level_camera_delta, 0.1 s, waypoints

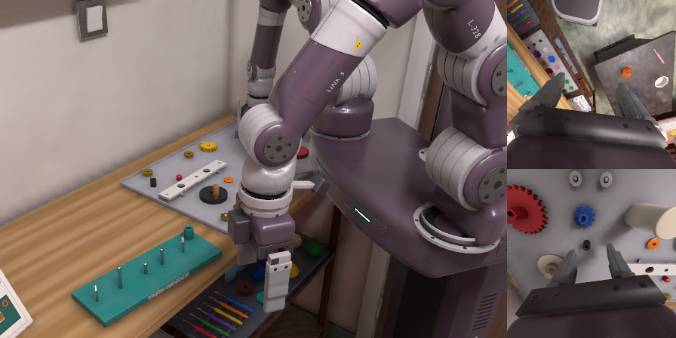R 41 686 1374, 0 100 -1, -39 -1 -92, 54. L 33 509 601, 0 100 0, 36 0 -93, 94. Base. Camera 743, 2 48 87, 100 -5 0

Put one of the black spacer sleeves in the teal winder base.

R508508508501503499477 L499500499 B500500500
